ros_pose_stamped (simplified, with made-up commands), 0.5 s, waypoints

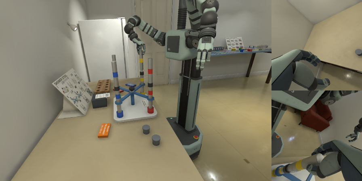R 393 -48 382, 0 0 -100, -44 90 0, 21, tips 12 22 104, 19 55 105, 5 56 105, -8 36 47. L 398 489 383, 0 0 -100, -76 -65 0, 45, tips 13 -10 104, 20 -69 105, 5 -68 105, -8 -33 55. Base. Camera 881 869 521, -39 -83 -40, -90 44 -5
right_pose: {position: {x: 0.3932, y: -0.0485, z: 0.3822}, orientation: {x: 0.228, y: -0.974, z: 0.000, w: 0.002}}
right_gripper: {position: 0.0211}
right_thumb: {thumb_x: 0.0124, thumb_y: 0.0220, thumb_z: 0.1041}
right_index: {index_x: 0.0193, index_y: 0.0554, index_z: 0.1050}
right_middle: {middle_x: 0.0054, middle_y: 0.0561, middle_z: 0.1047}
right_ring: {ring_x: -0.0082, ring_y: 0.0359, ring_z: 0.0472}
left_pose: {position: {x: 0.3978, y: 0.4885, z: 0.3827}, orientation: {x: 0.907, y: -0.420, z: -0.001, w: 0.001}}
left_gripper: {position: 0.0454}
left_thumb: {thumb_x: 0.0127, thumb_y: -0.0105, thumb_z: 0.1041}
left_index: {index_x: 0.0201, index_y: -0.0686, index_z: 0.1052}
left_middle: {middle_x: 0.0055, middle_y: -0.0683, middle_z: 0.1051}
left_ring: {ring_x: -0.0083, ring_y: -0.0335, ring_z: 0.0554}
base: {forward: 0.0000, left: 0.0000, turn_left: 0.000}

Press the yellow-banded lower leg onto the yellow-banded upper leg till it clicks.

right_pose: {position: {x: 0.3911, y: -0.0506, z: 0.3568}, orientation: {x: 0.228, y: -0.974, z: -0.003, w: -0.006}}
right_gripper: {position: 0.0050}
right_thumb: {thumb_x: 0.0154, thumb_y: 0.0497, thumb_z: 0.0931}
right_index: {index_x: 0.0178, index_y: 0.0406, index_z: 0.1000}
right_middle: {middle_x: 0.0047, middle_y: 0.0421, middle_z: 0.0987}
right_ring: {ring_x: -0.0082, ring_y: 0.0367, ring_z: 0.0464}
left_pose: {position: {x: 0.3975, y: 0.4882, z: 0.3830}, orientation: {x: 0.907, y: -0.420, z: -0.001, w: 0.001}}
left_gripper: {position: 0.0453}
left_thumb: {thumb_x: 0.0123, thumb_y: -0.0107, thumb_z: 0.1041}
left_index: {index_x: 0.0201, index_y: -0.0688, index_z: 0.1052}
